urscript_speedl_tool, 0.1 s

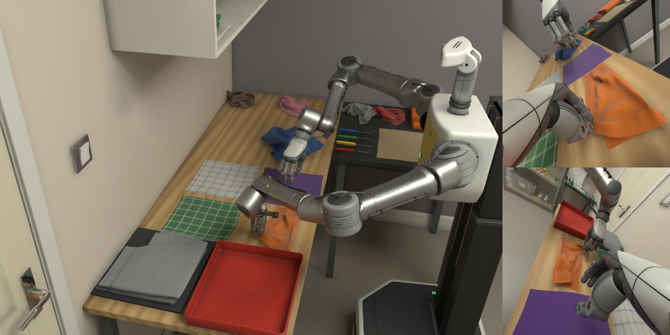R 168 1073 1666, 0 100 -1, -63 -1 -78, 38, tips 14 24 134, 25 78 136, 7 78 135, -12 78 131. L 33 1162 1436, 0 100 0, -18 0 -98, 0, tips 18 -47 132, 24 -61 135, 6 -58 133, -11 -57 132. Base. Camera 1195, 0 53 85, 100 0 0

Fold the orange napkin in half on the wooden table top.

speedl(in_tool([0.000, 0.000, 0.000, 0.00, 0.00, 0.00]), a=5) # right
rq_move(162) # right
set_thumb([0.000, 0.000, 0.000]) # right
set_index([0.000, 0.000, 0.000]) # right
set_middle([0.000, 0.000, 0.000]) # right
set_ring([0.000, 0.000, 0.000]) # right
speedl(in_tool([0.038, 0.005, -0.068, 0.00, 0.00, 0.00]), a=5) # left
rq_move(255) # left
set_thumb([0.000, 0.000, 0.000]) # left
set_index([0.000, 0.000, 0.000]) # left
set_middle([0.000, 0.000, 0.000]) # left
set_ring([0.000, 0.000, 0.000]) # left
set_base([0.000, 0.000, 0.00])
